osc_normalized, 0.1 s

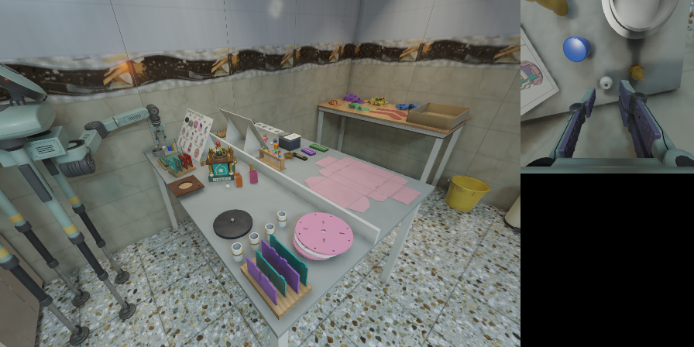R 684 438 60, 3 12 -99, -98 20 0, 37. Base. Camera 462 -1289 663, 46 73 -51, 83 -56 -4

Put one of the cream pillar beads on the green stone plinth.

[0.001, -0.005, -0.051, 0.000, 0.000, 0.000, 0.39, 0.000, 0.000, 0.000]
